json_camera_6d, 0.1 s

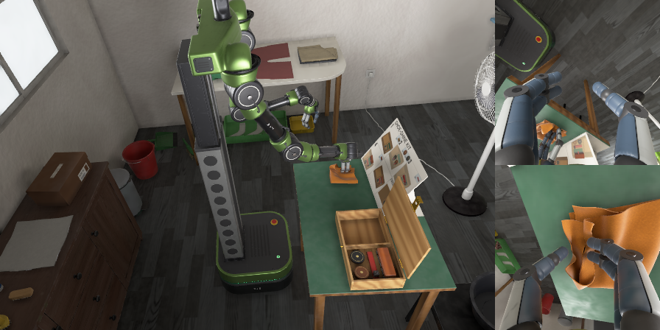R 516 7 1898, 12 59 79, -2 80 -60, 28, tips 0 -23 146, 12 22 147, -12 21 147. L 368 -241 2037, 11 73 67, 76 -49 41, 46, tips 0 32 146, 12 -31 147, -12 -31 146. Base. Camera 2151, -11 -73 -67
{"right": {"position": [0.516, 0.007, 1.898], "rotation": [0.992, -0.056, -0.112, -0.022, 0.802, -0.597], "gripper": 0.028, "thumb": [0.000, -0.023, 0.146], "index": [0.012, 0.022, 0.147], "middle": [-0.012, 0.021, 0.147]}, "left": {"position": [0.368, -0.241, 2.037], "rotation": [-0.635, -0.469, 0.614, 0.765, -0.494, 0.414], "gripper": 0.046, "thumb": [0.000, 0.032, 0.146], "index": [0.012, -0.031, 0.147], "middle": [-0.012, -0.031, 0.146]}, "base": [0.000, 0.000, 0.000]}

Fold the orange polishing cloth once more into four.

{"right": {"position": [0.516, -0.017, 1.900], "rotation": [0.992, -0.057, -0.113, -0.018, 0.818, -0.575], "gripper": 0.047, "thumb": [0.000, -0.032, 0.146], "index": [0.012, 0.034, 0.146], "middle": [-0.012, 0.031, 0.147]}, "left": {"position": [0.368, -0.241, 2.037], "rotation": [-0.635, -0.469, 0.613, 0.765, -0.494, 0.414], "gripper": 0.046, "thumb": [0.000, 0.032, 0.146], "index": [0.012, -0.031, 0.146], "middle": [-0.012, -0.031, 0.146]}, "base": [0.000, 0.000, 0.000]}
